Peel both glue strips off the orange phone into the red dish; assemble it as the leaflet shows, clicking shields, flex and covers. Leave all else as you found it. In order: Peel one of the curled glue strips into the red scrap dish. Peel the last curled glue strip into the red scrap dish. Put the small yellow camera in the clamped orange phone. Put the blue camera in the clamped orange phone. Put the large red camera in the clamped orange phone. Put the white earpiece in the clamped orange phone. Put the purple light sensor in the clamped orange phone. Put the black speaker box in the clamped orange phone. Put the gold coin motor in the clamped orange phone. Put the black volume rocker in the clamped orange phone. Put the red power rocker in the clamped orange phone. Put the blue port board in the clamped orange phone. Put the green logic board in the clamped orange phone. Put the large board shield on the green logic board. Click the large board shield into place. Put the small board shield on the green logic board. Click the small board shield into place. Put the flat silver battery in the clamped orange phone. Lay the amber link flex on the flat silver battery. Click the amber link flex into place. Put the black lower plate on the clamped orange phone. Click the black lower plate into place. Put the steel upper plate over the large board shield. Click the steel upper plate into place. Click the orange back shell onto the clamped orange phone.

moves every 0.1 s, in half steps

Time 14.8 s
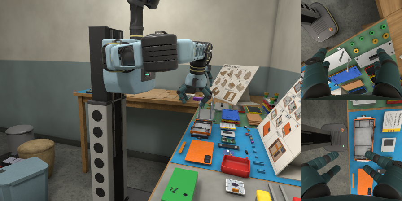C513 R544549460498598517594508466054t519465618i519535618m481535618r481465618e504499384 L579542562500600500576500565112t519566631i519434631m481434631r481566631e525485616

R494516486464498496500e533444532
R496512484472500497500e522456525
R497508487478500496500e516468519
hold
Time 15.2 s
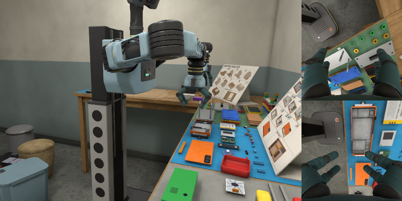C513 R544551458500600502594501466054t519465618i519535618m481535618r481465618e508491389 L579542562500600500576500565112t519566631i519434631m481434631r481566631e525485616

R497500495
hold
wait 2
R498504499t500511491i500489491m500489491r500511491
R498508499
